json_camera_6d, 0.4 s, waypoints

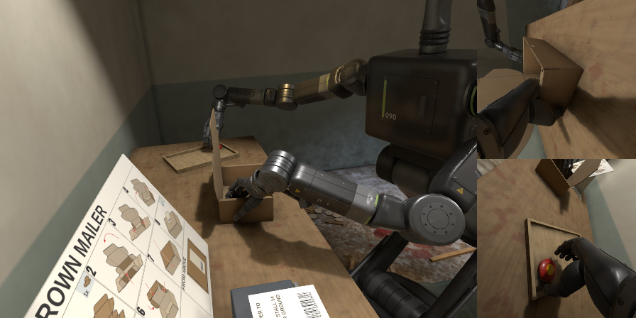R -104 -75 1321, -15 90 40, -13 39 -91, 69, tips 15 5 124, 21 89 126, 4 89 125, -13 90 122, -28 92 108. L -6 151 799, -58 76 29, -9 30 -95, 3, tips 20 -42 123, 22 -61 124, 4 -59 124, -12 -57 121, -28 -59 109. Base. Camera 1277, -6 -92 -39
{"right": {"position": [-0.104, -0.075, 1.321], "rotation": [0.981, 0.185, -0.059, -0.128, 0.388, -0.913], "gripper": 0.069, "thumb": [0.015, 0.005, 0.124], "index": [0.021, 0.089, 0.126], "middle": [0.004, 0.089, 0.125], "ring": [-0.013, 0.090, 0.122], "little": [-0.028, 0.092, 0.108]}, "left": {"position": [-0.006, 0.151, 0.799], "rotation": [0.807, 0.582, 0.102, -0.093, 0.296, -0.951], "gripper": 0.003, "thumb": [0.020, -0.042, 0.123], "index": [0.022, -0.061, 0.124], "middle": [0.004, -0.059, 0.124], "ring": [-0.012, -0.057, 0.121], "little": [-0.028, -0.059, 0.109]}, "base": [0.000, 0.000, 0.000]}

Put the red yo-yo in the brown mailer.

{"right": {"position": [-0.103, -0.055, 1.329], "rotation": [0.980, 0.186, -0.063, -0.133, 0.388, -0.912], "gripper": 0.069, "thumb": [0.015, 0.005, 0.124], "index": [0.021, 0.089, 0.126], "middle": [0.004, 0.089, 0.125], "ring": [-0.013, 0.090, 0.122], "little": [-0.028, 0.091, 0.108]}, "left": {"position": [-0.006, 0.153, 0.800], "rotation": [0.808, 0.580, 0.103, -0.092, 0.297, -0.950], "gripper": 0.000, "thumb": [0.020, -0.068, 0.109], "index": [0.020, -0.041, 0.115], "middle": [0.005, -0.054, 0.122], "ring": [-0.012, -0.053, 0.119], "little": [-0.028, -0.059, 0.109]}, "base": [0.000, 0.000, 0.000]}
